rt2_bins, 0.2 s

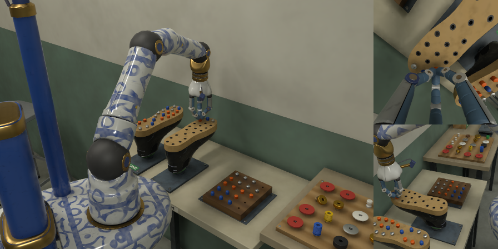R 504 345 185, -1 -1 -100, -61 80 0, 0, tips 0 -7 148, 7 5 148, -8 5 148. Base. Camera -112 -859 862, 37 80 -47, 90 -43 -2

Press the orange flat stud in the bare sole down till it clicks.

0 128 128 124 128 128 128 255 128 130 127 125 126 126 130 127 126 128 128 128
